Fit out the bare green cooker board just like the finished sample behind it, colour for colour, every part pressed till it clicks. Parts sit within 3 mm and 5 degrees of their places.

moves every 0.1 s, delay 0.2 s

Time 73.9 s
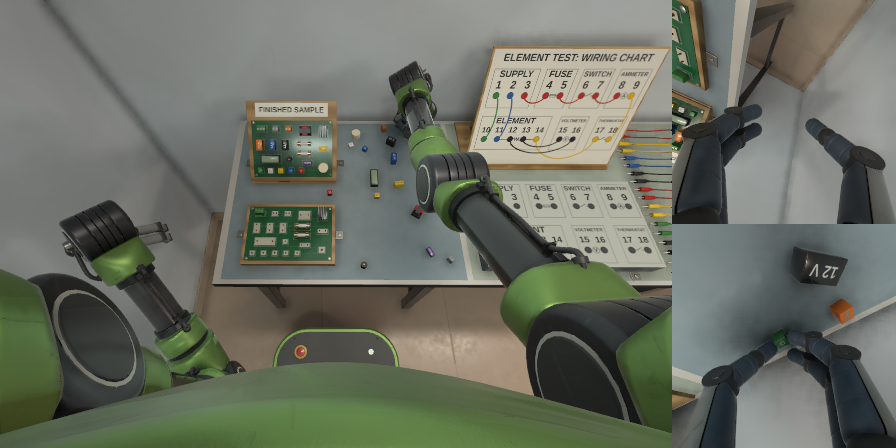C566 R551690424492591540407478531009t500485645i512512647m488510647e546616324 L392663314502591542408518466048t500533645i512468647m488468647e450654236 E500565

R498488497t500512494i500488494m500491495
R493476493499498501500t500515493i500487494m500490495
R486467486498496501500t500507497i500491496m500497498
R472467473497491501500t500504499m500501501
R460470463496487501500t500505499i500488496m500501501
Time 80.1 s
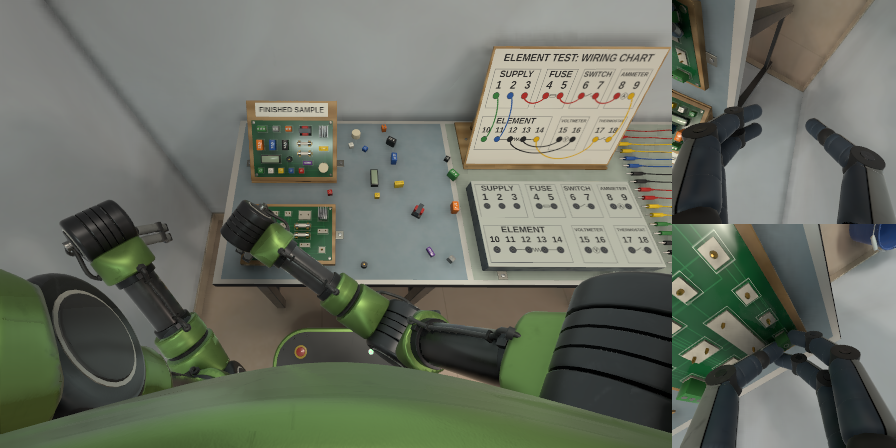C566 R442687318463592489463474411000t500491642i512512647m488495641e528650264 L392663314502591542408518466048t500533645i512468647m488468647e450654236 E500565

R501498499t500498500i500502500m500503500
R501498499t500497500i500503500m500503500
R501495499t500491500i500507499m500514502
R501490499t500479502i500517499m500524504
R502483500t500480502m500528504
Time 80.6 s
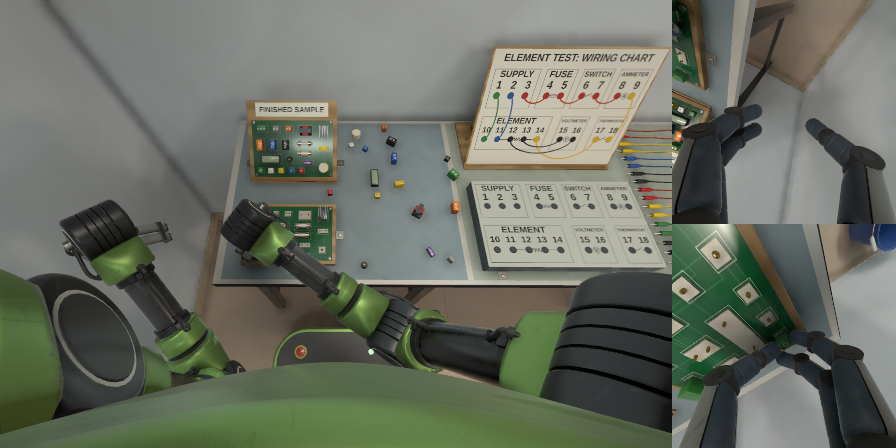C566 R442686318463592488463474411002t500488643i512515647m488498641e528650264 L392663314502591542408518466048t500533645i512468647m488468647e450654236 E500565

R507475506500500499500t500487502m500523503
R516469513
R530468526500499497500m500507501
R542472536500499495500
R551477544500499493500m500502500
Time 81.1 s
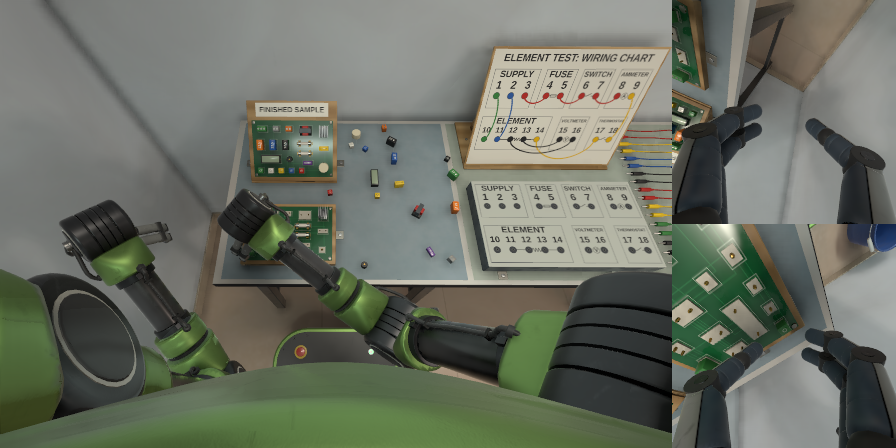C566 R445678320464592488463474411045t500468645i512532646m488528646e527649266 L392663314502591542408518466048t500533645i512468647m488468647e450654236 E500565

R555482548501499492500
R556487551501498493500m500501500
R556491552501497493500
R555494553501497493500
R554497555502496493500
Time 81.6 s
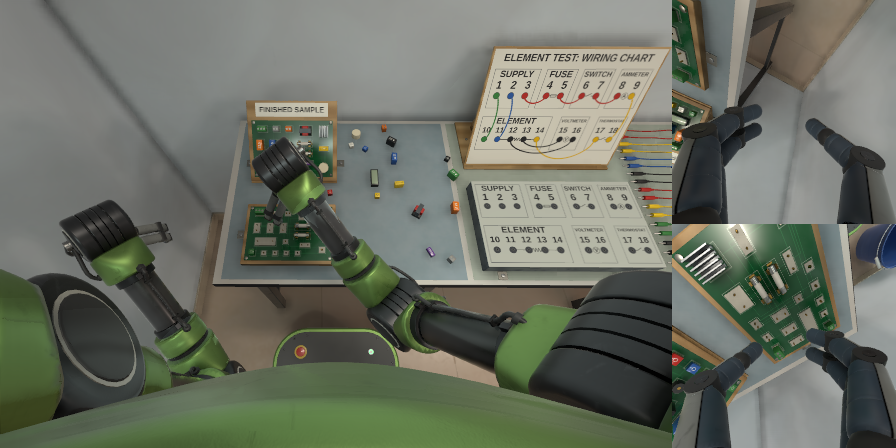C566 R466668340473595488463478410047t500467646i512532646m488532646e529647274 L392663314502591542408518466048t500533645i512468647m488468647e450654236 E500565

R552500556502495494500
R550503558502493495500
R546506560503492496500
R543509562504491497500
R538513565505490498500
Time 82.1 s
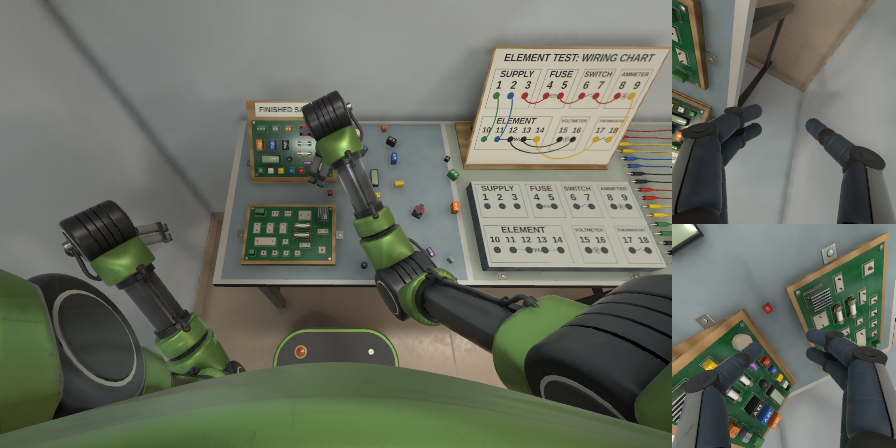C566 R490667366483598488468483407047t500467646i512532646m488532646e532643287 L392663314502591542408518466048t500533645i512468647m488468647e450654236 E500565

R533517566505490500500
R527521567507493502500
R522524566508496504500
R516524558508498505500
R511522547507500505500
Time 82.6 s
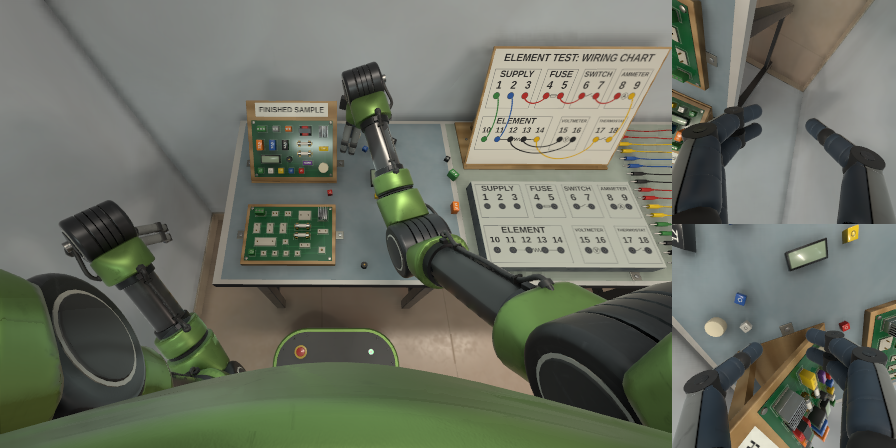C566 R507674397486599491481488402047t500467646i512532646m488532646e536634303 L392663313502591542408518466048t500533645i512468647m488468647e450654236 E500565

R506518533506501504500
R502512521505501503500
R500506510
R500502503
hold
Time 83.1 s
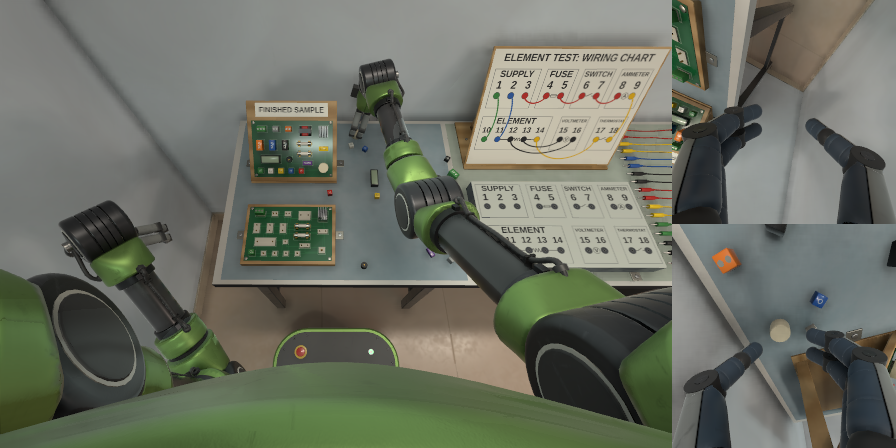C566 R511683417480598499483495402047t500467646i512532646m488532646e538623316 L392663313502591542408518466048t500533645i512468647m488468647e450654235 E500565

hold
hold
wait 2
R500507498500500501500t500509500i500492500m500492500
R501515497t500512500i500489500m500488500
R501519497t500512500i500489500m500488500
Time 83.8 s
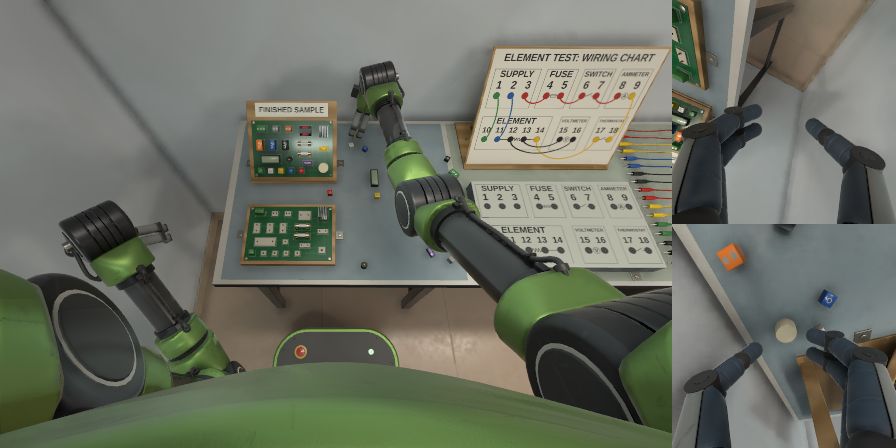C566 R511684418480598501483497402047t500467646i512532646m488532646e538623316 L392663313502591542408518466048t500533645i512468647m488468647e450654236 E500565

R501516498i500489500m500489500
R501510499t500505500i500496500m500495500
Rt500504500i500496500m500495500
Rt500504498m500498499
Rt500512495i500491497m500491497
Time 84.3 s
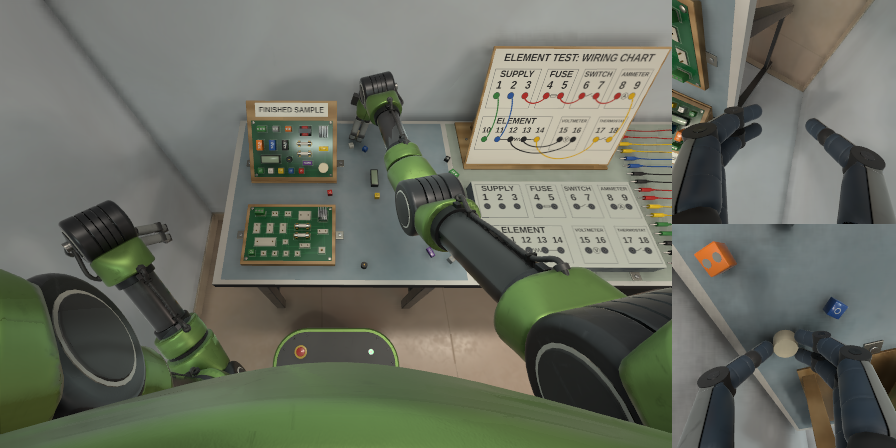C566 R511691418479598500483496402021t500480646i512519646m488518647e538623316 L392663313502591542408518466048t500533645i512468647m488468647e450654236 E500565

Rt500519491i500485495m500485494
Rt500520490i500483493m500483493
Rt500519491
R500500498i500483494
R500497498t500518492
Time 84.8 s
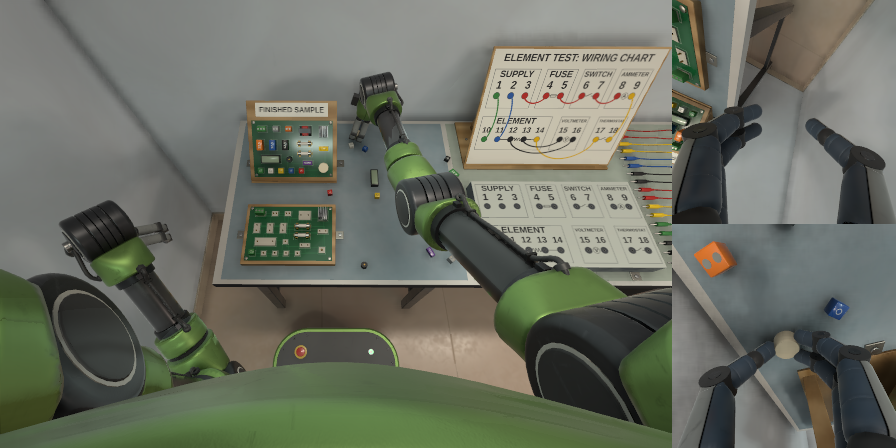C566 R512691418479598500483497402017t500484644i512519646m488517646e538623317 L392663313502591542408518466048t500533645i512468647m488468647e450654236 E500565

R500493498i500483494
R500489499
R501488499
R501491499
hold
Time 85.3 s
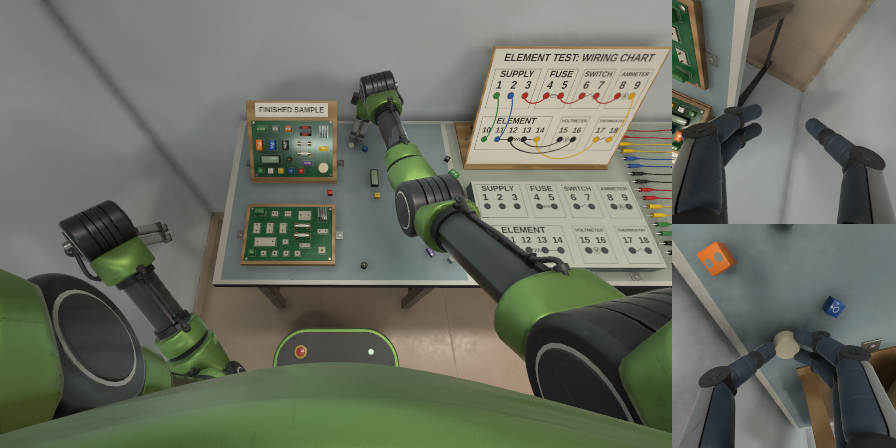C566 R511689418479598500483497402017t500484644i512519646m488517646e538623316 L392663313502591542408518466048t500533645i512468647m488468647e450654236 E500565

hold
hold
R500497499 L500497499
R500490499e500490501 L500491499e499491501
R500481499e500481501 L501482499e499482501
R500473499e500475501 L501474499e499476501
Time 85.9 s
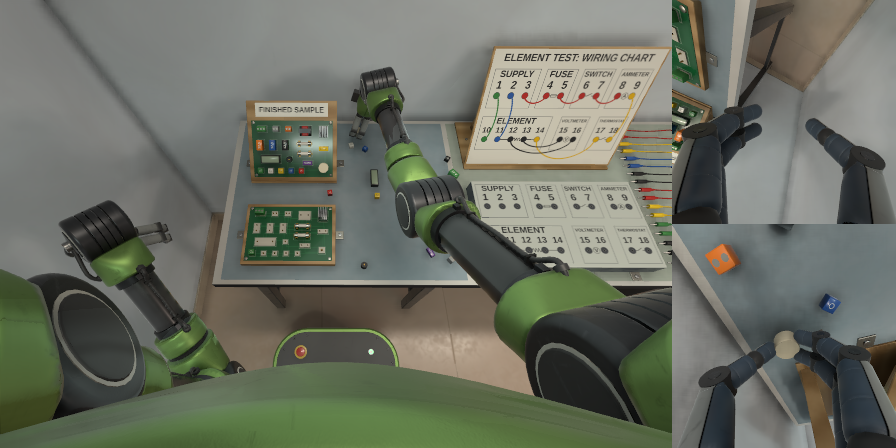C566 R512687418479598500483497402017t500484644i512519646m488517646e538624316 L392663313502591542408518466048t500533645i512468647m488468647e450654236 E500565

R501471499e500475501 L501471499e498476502
R501473499e500475501 L500472499e498476503
R501479499500501500500e500474501 L500479499e500476499
R500487499e500480502 L500488499e502482497
Rt500517493i500482493m500483493
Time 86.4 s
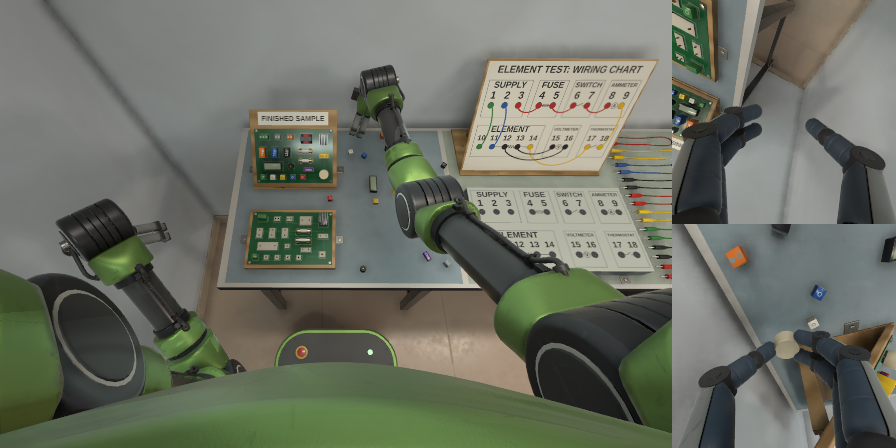C566 R511686418479598501483497402017t500484644i512519646m488517646e538624316 L392662313502591542408518466048t500533645i512468647m488468647e449654236 E500565

hold
R501499499
hold
hold
R499498489 L501499499
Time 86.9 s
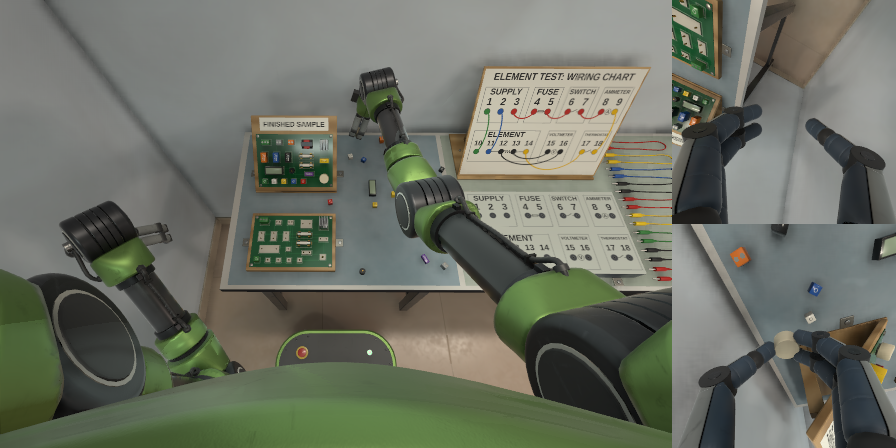C566 R511687418479598501482497402017t500484644i512518646m488517646e538624316 L392663313502591542408518466048t500533645i512468647m488468647e450654235 E500565

R496498478500501500500
R493499463499502499500
R491498453499504499500
R488498443499504500500
R487498436499505500500
